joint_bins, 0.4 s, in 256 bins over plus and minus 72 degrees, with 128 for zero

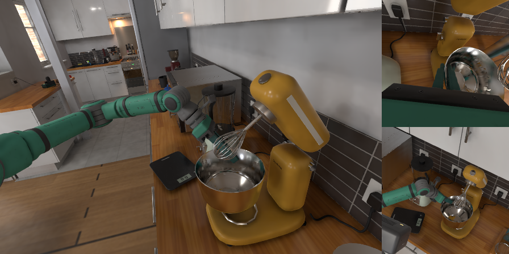R joints -68 83 79 108 -83 -59 -23, 732 71 173, 56 -39 -73, -36 -91 21, 9. Camera 520 -423 581, 14 87 -47, 97 -21 -10

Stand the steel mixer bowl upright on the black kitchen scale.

110 127 128 144 124 126 130 0
